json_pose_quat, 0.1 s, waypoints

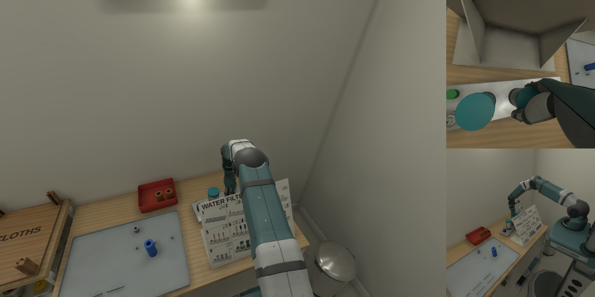R 692 -136 132, 45 -39 -80, -61 52 -60, 69, tips 18 44 124, 24 126 114, 4 129 119. Base. Camera 21 146 940, 74 -25 -62, -32 -95 0
{"arm": {"position": [0.692, -0.136, 0.132], "rotation": [0.131, -0.397, 0.862, -0.287], "gripper": 0.069, "thumb": [0.018, 0.044, 0.124], "index": [0.024, 0.126, 0.114], "middle": [0.004, 0.129, 0.119]}, "base": [0.000, 0.000, 0.000]}

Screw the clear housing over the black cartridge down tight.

{"arm": {"position": [0.671, -0.148, 0.132], "rotation": [0.018, -0.058, 0.947, -0.315], "gripper": 0.053, "thumb": [0.019, 0.057, 0.119], "index": [0.023, 0.121, 0.117], "middle": [0.004, 0.123, 0.122]}, "base": [0.000, 0.000, -0.001]}
